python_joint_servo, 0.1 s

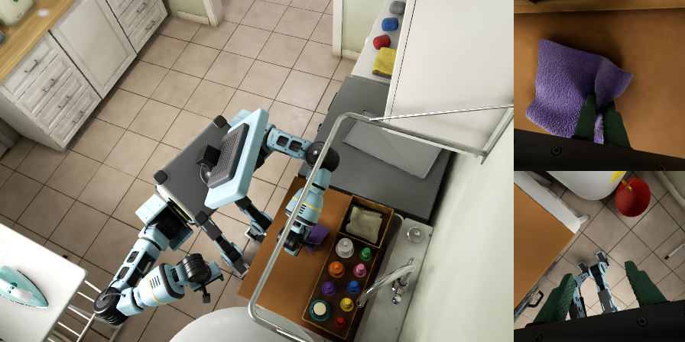R joints 151 69 -95 135 -65 98 -94, 341 -281 166, 1 0 -100, -31 -95 -1, 66. L joints 141 12 -114 99 106 -87 87, 459 80 44, -3 33 -94, 12 -94 -33, 11. Torso joints 360. Base. Camera 862 -259 1596, -43 25 -87, 72 68 -16
right.servo_j([2.644, 1.200, -1.663, 2.360, -1.140, 1.714, -1.642])
right.gripper.move(0.066)
left.servo_j([2.455, 0.201, -1.990, 1.732, 1.855, -1.526, 1.526])
left.gripper.move(0.011)
torso.move(0.360)
base.move(0.000, 0.000, 0.000)

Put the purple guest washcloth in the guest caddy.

right.servo_j([2.643, 1.199, -1.663, 2.358, -1.140, 1.714, -1.643])
left.servo_j([2.452, 0.203, -1.995, 1.737, 1.849, -1.521, 1.528])
left.gripper.move(0.008)
